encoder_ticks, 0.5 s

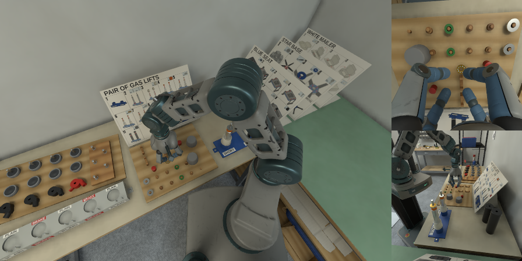R joints 25 -95 32 105 0 43 0, 340 295 98, 0 -1 -100, 34 94 -1, 41, tips 0 -30 157, 30 0 157, 0 30 157, -30 0 157. Torso joints 590. Base. Head 1 57. Camera 10 165 789, 55 1 -84, 2 -100 0
2333,962,2410,3248,2047,2540,2054,41,0,-30,157,30,0,157,0,30,157,-30,0,157,590,0,0,2048,2059,2696

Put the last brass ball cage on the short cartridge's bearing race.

2320,967,2451,3242,2046,2499,2059,41,0,-30,157,30,0,157,0,30,157,-30,0,157,590,0,0,2048,2058,2695
